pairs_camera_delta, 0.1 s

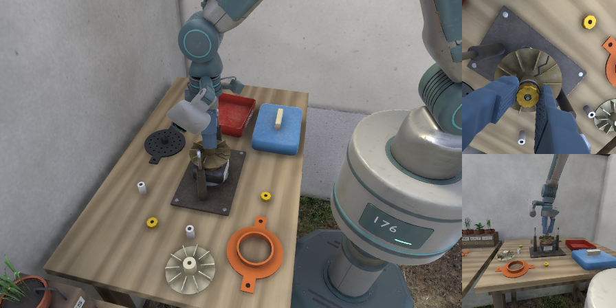R -51 -28 722, 1 76 65, 13 64 -76, 26. Base. Camera 620, 0 -72 -69

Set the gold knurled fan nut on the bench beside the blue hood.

position x=+3 y=+0 z=-1 rotation rx=+0.2 ry=-8.1 rz=-7.7 grip=-26 | base forward=+0 left=+0 turn_left=+0.0
